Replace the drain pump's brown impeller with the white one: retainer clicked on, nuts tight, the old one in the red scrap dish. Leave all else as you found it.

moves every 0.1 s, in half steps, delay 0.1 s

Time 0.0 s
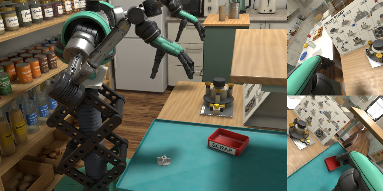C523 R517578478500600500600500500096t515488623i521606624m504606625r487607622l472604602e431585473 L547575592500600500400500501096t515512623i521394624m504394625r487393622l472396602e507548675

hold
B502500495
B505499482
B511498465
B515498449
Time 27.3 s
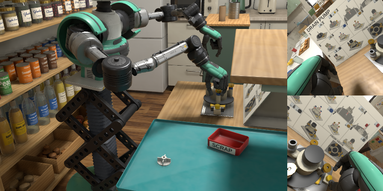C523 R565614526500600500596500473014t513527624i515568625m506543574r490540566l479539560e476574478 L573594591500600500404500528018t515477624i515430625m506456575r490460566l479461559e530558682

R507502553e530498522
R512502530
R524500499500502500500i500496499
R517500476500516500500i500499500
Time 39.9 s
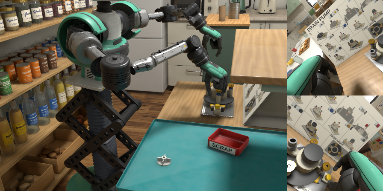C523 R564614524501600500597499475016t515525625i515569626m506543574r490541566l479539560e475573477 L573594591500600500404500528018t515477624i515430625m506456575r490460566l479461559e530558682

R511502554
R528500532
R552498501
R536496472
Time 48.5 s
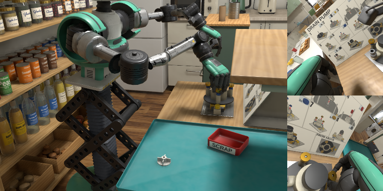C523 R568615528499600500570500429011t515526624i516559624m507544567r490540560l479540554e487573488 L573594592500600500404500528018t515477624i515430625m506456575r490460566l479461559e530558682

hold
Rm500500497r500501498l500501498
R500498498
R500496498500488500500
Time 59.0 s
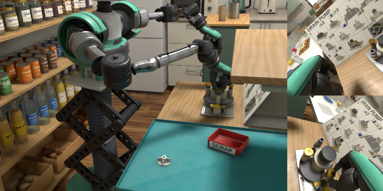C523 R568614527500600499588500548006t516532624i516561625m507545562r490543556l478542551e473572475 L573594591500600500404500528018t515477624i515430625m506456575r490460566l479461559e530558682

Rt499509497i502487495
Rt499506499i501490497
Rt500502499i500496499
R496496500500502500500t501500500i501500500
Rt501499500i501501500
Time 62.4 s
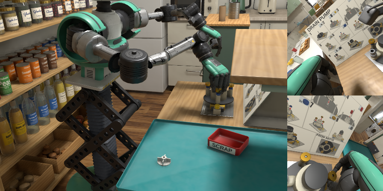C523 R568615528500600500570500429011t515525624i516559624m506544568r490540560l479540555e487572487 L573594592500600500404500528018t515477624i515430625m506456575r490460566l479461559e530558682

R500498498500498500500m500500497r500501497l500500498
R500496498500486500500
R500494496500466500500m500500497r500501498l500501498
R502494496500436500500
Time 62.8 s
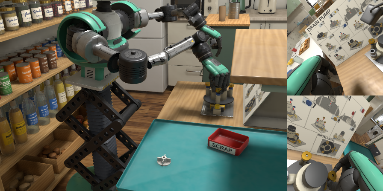C523 R568614528500600500578500437011t516526624i516559624m506544565r490541557l479540552e485572485 L573594592500600500404500528018t515477624i515430625m506456575r490460566l479461559e530558682

R502494496500408500500e448490449
R500494496500394500500t500517495m500501499r499501499l500501499
R498498498500392500500
R500496500502394500500t500512497i502486495r500502499
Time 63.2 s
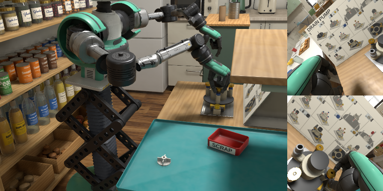C523 R568614527499600498600501501002t515535622i516559624m507545563r490542556l478541551e475571476 L573594591500600500404500528018t515477624i515430625m506456575r490460566l479461559e530558682

R498496504502400500500t501506499i503485495
R497496506502432498500i503484494
R495498507502470498500
Ri502489496
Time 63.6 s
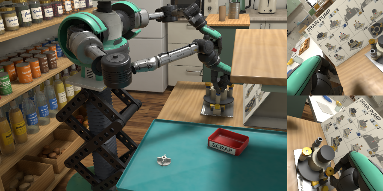C523 R569613526501600499588500547000t515537622i516557624m507545563r490543556l478542551e473571475 L574594591500600500404500528018t515477624i515430625m506456575r490460566l479461559e530558682

Rt500501500i501492498
Rt500501500i501494498
R491500507502500502500t500501500i500497499
R493502507502502502500t501500500i500499500e498492498
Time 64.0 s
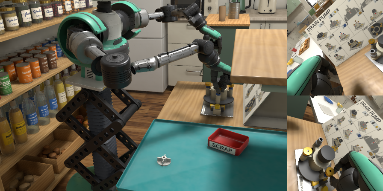C523 R569613526501600499588500547001t514537623i516559624m507545563r490543556l478542551e473571475 L573594591500600500404500528018t515477624i515430625m506456575r490460566l479461559e530558682

Rt501499500i501499499e502494500
Rt501498500i501499499
Rt501497500i501500499
Rt501494500i500503499m500500501r500499501l500500501
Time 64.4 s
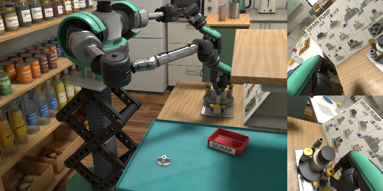C523 R568613527501600499589500546004t514534623i516562624m507545563r490543556l478542551e473570475 L573594591500600500404500528018t515477624i515430625m506456575r490460566l479461559e530558682

R496506503t501491501i500505500m500498504r500498504l500499504
R496508503t501490502i499507501m500497505l501497504
R498506500500528500500t500495501i499506501m500498508r500499506l500499504
R500502500500564500500i499503501m500500506r500499505l500500503
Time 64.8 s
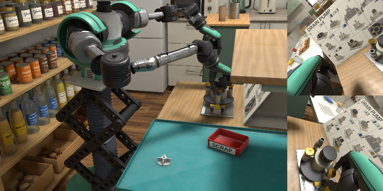C523 R568615527500600500592500540017t515524624i515569625m507542569r490541561l478539555e473571475 L573594591500600500404500528018t515477624i515430625m506456575r490460566l479461559e530558682

R500500500500586500500i500500501m500501505r500499504l500500503
R500498502500592498500i500499500
R500498502500592498500r500500502l500500502
R500498502500590500500l501500502e548500536
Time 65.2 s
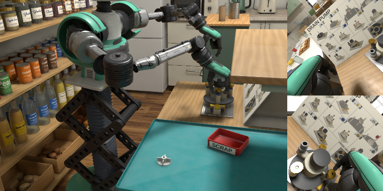C523 R568615527500600501598500479017t515524624i515570625m507543573r490540565l478539558e477571478 L573594591500600500404500528018t515477624i515430625m506456575r490460566l479461559e530558682

R500500500498590502500
R500498500498588500500
R500498502498560500500
hold
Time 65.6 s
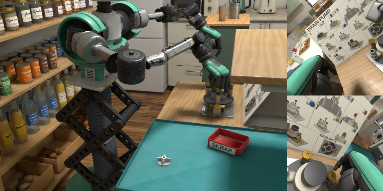C523 R568615527500600500572500430018t515523624i515570625m507543574r490540566l479539560e486572486 L573594592500600500404500528018t515477624i515430625m506456575r490460566l479461559e530558682

hold
Rt500501501
hold
Rt501502500
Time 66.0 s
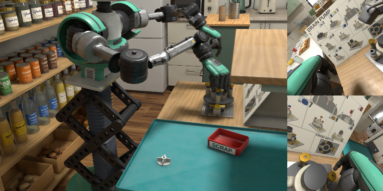C523 R568614527500600500570500429018t515523625i515570625m507543574r490540566l479539560e487572487 L573594591500600500404500528018t515477624i515430625m506456575r490460566l479461559e530558682

Ri500497500
R498498500t500501499i500495500
R498498500
Rt500501500i500495500
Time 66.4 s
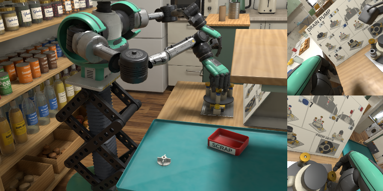C523 R568614527500600500570500429016t515524624i515566625m507543574r490540566l479539560e487572487 L573594591500600500404500528018t515477624i515430625m506456575r490460566l479461559e530558682

Rt500504499i500497499
Rt501510498i501493498m500500498r500500498l500500498
Rt502516496i502489496m500500497r500500497
Rt502517496i502489496m500500497l500500497
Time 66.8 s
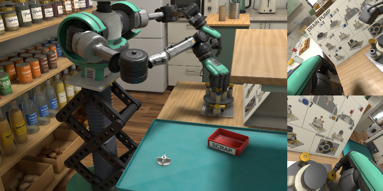C523 R567614527500600500570500429009t514527624i516559624m507543572r490540564l479539558e487572487 L573594592500600500404500528018t515477624i515430625m506456575r490460566l479461559e530558682

Rt502516496i501490497m500500497r500500497
Rm500500497r500500497l501501498
Rt503516496i502490497m500500497r500500497l501501498
Rm500500497r500500497l500501498
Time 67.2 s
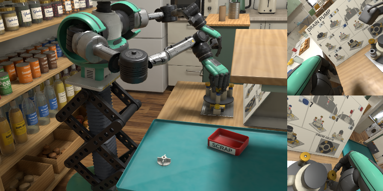C523 R567614527500600500570500429008t513528624i516558624m507543568r491540561l479540555e487572487 L573594592500600500404500528018t515477624i515430625m506456575r490460566l479461559e530558682

Rm500500497l500500498
Rm500500497r499501497l500500498
hold
Rt504516496m500501498l500501498
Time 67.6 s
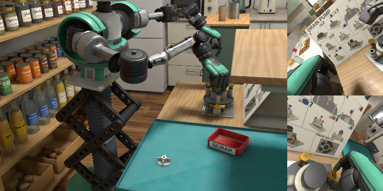C523 R567614527500600500570500429008t513528624i517559624m507543564r490541557l479541553e487572487 L573594591500600500404500528018t515477624i515430625m506456575r490460566l479461559e530558682

R502498500500498500500
R502496500500484500500m500501499r500501499
R502494498500464500500e477490475
R502494498500432500500
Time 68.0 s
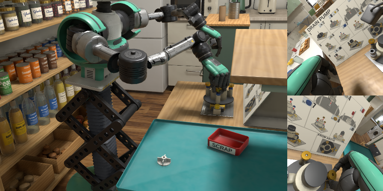C523 R567614527499600500578500438008t514529624i517559624m507545563r490541556l478542551e485571485 L573594591500600500404500528018t515477624i515430625m506456575r490460566l479461559e530558682

R502496498500406500500t504515496i501489496r500502499
R500500500502394500500t502512496i501490496e443494453
R500498500502392500500t501504499i500498500
R500498500502394500500t500500501i500501501
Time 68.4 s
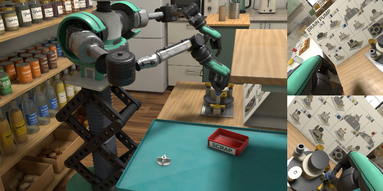C523 R568614527499600499600501503000t516541621i517551621m507545563r490543556l478542551e475570476 L573594591500600500404500528018t515477624i515430625m506456575r490460566l479461559e530558682

R500498502502402498500t500499501i500502501
R500498502502438498500t499491503i498513504m499499508r500497508l501498506
R500500502502474498500i497514504
Ri498511503
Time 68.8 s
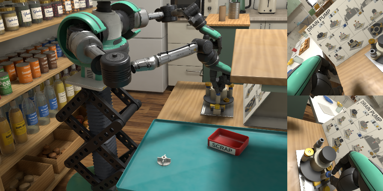C523 R568613527500600499588500548004t515534624i515563626m506543569r490540562l479540556e473570475 L573594591500600500404500528018t515477624i515430625m506456575r490460566l479461559e530558682

Ri500501500m500500502
Ri500497499m500500502r500500502l500500502
Rt500499500m500500502r500500502
R500488500500508500500t500494500i500504500m500500502r500500502l500500502
R500474500500518500500t500489500i500510500m500500502
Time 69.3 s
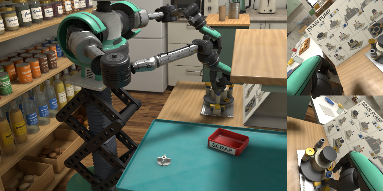C523 R568613527500600500589500546009t515530624i515564626m506543573r490540565l479539559e473570475 L573594591500600500404500528018t515477624i515430625m506456575r490460566l479461559e530558682

R500466500500528500500
R500470500500534500500
R500474500500538500500
R500476502500538500500
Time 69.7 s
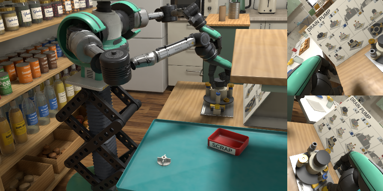C523 R568607527500600500597500525022t515521624i515573626m506543574r490540566l479539559e473568475 L573594591500600500404500528018t515477624i515430625m506456575r490460566l479461559e530558682

R501480508500540500500
R502488512500540500500
R502502512500538500500
R501514506500538500500
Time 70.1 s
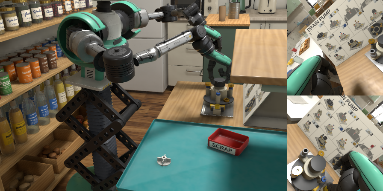C523 R568604529500600500600500497023t515521624i515573626m506543574r490540566l479539559e477567477 L573594591500600500404500528018t515477624i515430625m506456575r490460566l479461559e530558682

R500522504500538500500
R500526500500538500500e518502514
R500518500498526500500
R500506500498512500500
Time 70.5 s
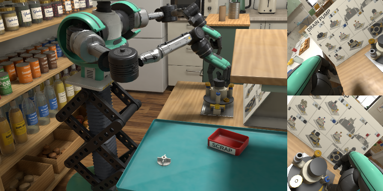C523 R568609529500600500596500473023t515521624i515573626m506543574r490540566l479539559e480568479 L573594591500600500404500528018t515477624i515430625m506456575r490460566l479461559e530558682

hold
hold
R498526498t500502500i500498500
R497550496t500508500i500492500
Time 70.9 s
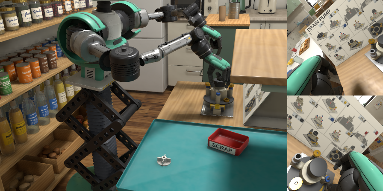C523 R568610529500600500596499472022t515521624i515573626m506543574r490540566l479539559e480568480 L573594591500600500404500528018t515477624i515430625m506456575r490460566l479461559e530558682

R497548496t500512500i500487500
R498522498t500512500i500487500
Rt500502499i500496499
R500500500t501505498i501495498m500500498r500500498l500500499
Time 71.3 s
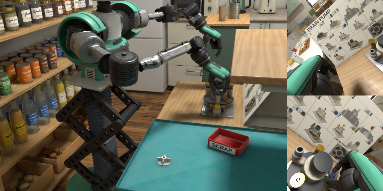C523 R568617529500600500596500472006t515531625i515560626m506543574r490540566l479539559e479571479 L573594591500600500404500528018t515477624i515430625m506456575r490460566l479461559e530558682

Rt501507497i501494497m500500497r500500497l500500497
Ri501494498m500500497r500500497l501500497
Rt501507498m500500497r500500497
Rt501508499m500500497r500500497l501501498 L500500496500502500500
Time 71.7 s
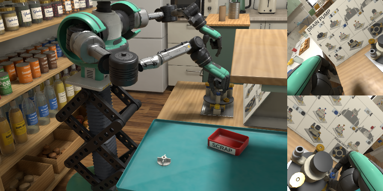C523 R568617529500600500596500472005t515532623i516559624m506544571r490540562l479539557e479571479 L573594591500600500404500528018t515477624i515430625m506456575r490460566l479461559e530558682

Rm500500497r500500497l500500498 L504506480500512500500
R500496500t501508498i501494498m500500497r500500497l500500498 L509514461500524500500
R500482500t501509497i501493498m500500497r500501497l500500498 L511520447500532500500
R500464500m500500497l500501498 L511522441500536500500
